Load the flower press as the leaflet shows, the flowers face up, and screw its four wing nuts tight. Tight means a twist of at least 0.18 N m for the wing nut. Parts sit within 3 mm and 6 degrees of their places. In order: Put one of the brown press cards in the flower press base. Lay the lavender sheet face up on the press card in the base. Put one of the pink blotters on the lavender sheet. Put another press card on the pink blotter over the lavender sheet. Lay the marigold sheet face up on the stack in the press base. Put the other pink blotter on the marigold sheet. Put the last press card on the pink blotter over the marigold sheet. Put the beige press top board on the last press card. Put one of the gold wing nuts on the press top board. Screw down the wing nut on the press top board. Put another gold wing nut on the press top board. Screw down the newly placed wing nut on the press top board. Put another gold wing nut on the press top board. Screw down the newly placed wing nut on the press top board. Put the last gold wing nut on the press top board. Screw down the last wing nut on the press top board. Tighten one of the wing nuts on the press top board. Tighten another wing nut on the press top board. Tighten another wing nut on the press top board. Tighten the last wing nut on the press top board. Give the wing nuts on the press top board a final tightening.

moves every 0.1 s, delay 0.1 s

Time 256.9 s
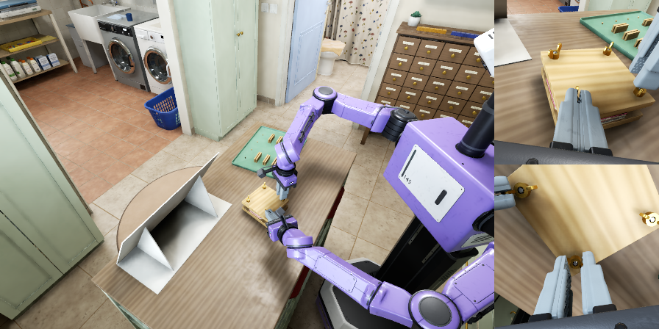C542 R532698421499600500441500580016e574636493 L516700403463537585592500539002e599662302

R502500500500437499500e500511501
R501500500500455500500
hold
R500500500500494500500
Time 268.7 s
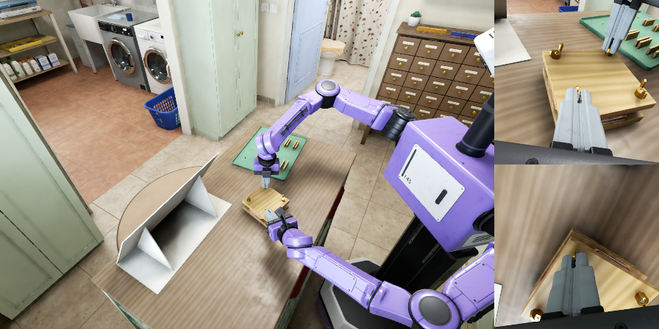C542 R516702438500600500600500498003e575629494 L516700403463537585592500539002e599662302

R499500500500522500500
hold
hold
hold
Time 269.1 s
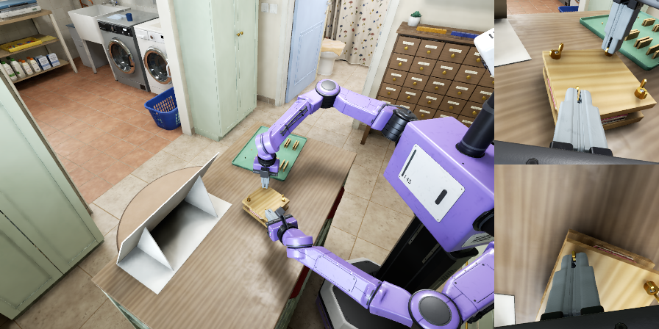C542 R516702438500600500598500478003e575629494 L516700403463537585592500539002e599662302

R499500500500501500514
hold
hold
hold
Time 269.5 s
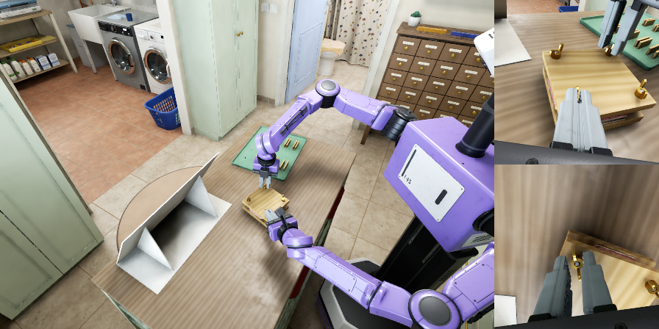C542 R515702438500600500597500477017e575629494 L516700403464537585592500539002e599662302

hold
hold
R500498500 L500500499500500500514
R501494500
R501490500500498500500
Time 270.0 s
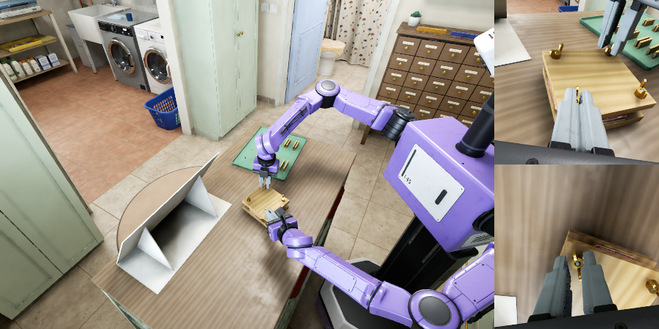C542 R515702438500600500597500477017e575628494 L516700403464537585592500539016e599662302

R501490500500485500500 L500499500
R500493500500471500500 L501499499500500499500
R500497500500460500500e500508502 L504496492500500498500
R500499500500456500500 L508493485501499496495
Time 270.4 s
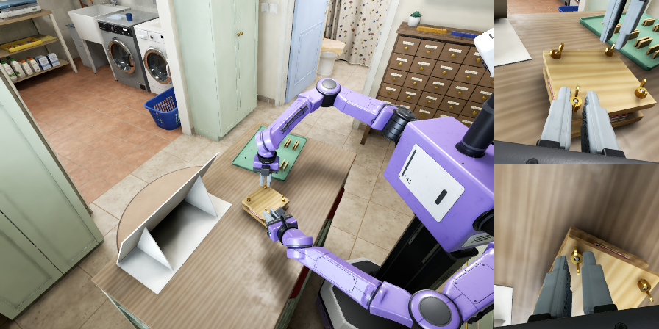C542 R516698438500600500600500498017e576628495 L517700402464537585592499539016e599661302

R500500500500456500500 L511493484502498490500
R500499499500456501500 L514495489504498483500
R500500499500456501500e500508502 L513498495506497479500
R500500500500456500500 L512500498506497478500
